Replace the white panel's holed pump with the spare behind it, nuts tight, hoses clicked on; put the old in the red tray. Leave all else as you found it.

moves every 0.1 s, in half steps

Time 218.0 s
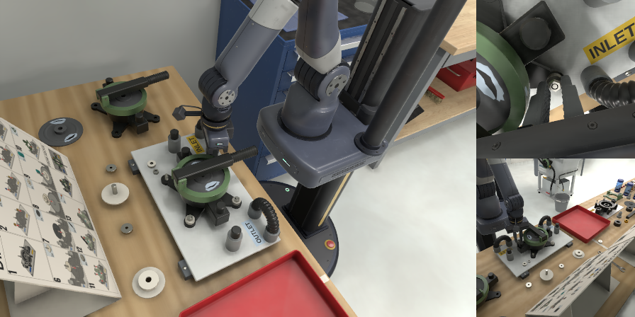C547 R506680410500600500480500598017e542548431

R500500500500592500500
R501500502500610500500
R500498503502614499500
R498498501502616499500
R500500500500616500500
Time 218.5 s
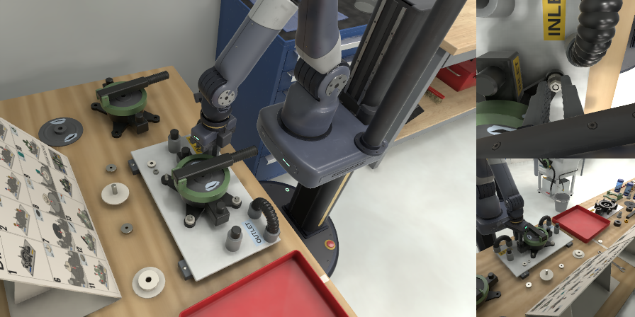C547 R506680410500600500575500566017e542548431

R501500502500614500500
R501500502502616499500
R500500500502614499500
R500500500500616500500
R501500502500616500500
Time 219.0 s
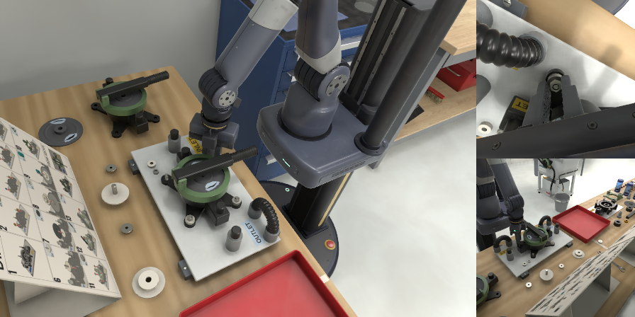C547 R506680410500600500593500464017e542548431

R501498502500614500500
R501498502500614500500
R500500500500616500500
R498500501502614499500
R498500501502614499500
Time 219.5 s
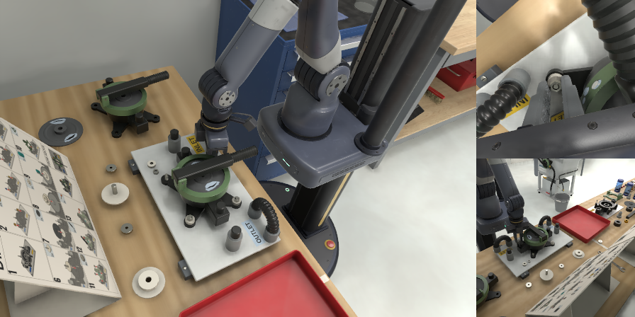C547 R506680410500600500523500403017e542548431

R501500502500618500500
R501500502500616500500
R501498502500616500500
R500498500500616500500
R501500502500616500500
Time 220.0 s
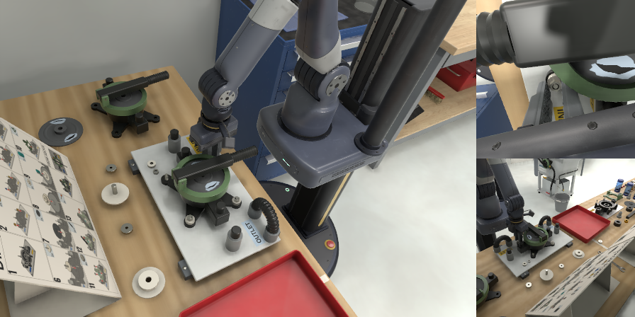C547 R506680410500600500417500444017e542548431

R501500502500614500500
R501500502500616500500
R500500500500606500491
R498500501500566500500
R501498502500524500500
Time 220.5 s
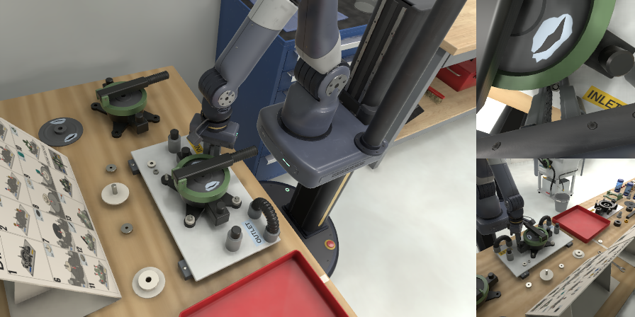C547 R506680410500600500403500524013e541548431

hold
hold
R500498500500500500496
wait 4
R501498502500450500500
R501498502498402501500
